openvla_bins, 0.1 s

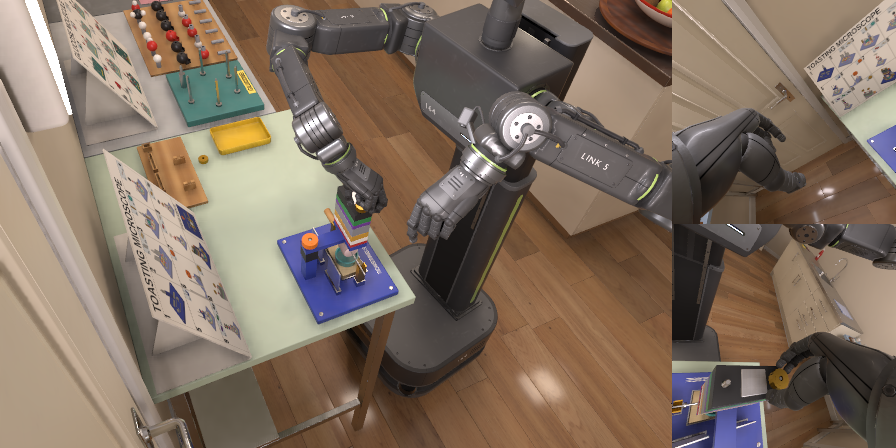R 51 -40 1085, -8 64 76, 97 23 -9, 30, tips 13 18 105, 20 60 106, 6 61 106, -8 34 55, -18 33 50. L 141 7 828, -6 64 76, 84 -38 39, 33, tips 13 -8 105, 12 -70 105, 5 -37 62, -9 -34 56, -18 -32 50. Base. Camera 1046, 6 -64 -76

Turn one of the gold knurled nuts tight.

128 129 129 128 128 128 95 128 128 128 128 128 128 128 128 128 128 128 128 128 128 128 128 128 128 128 128 128 103 128 128 128 128 128 128 128 128 128 128 128 128 128 128 128 128 128 128
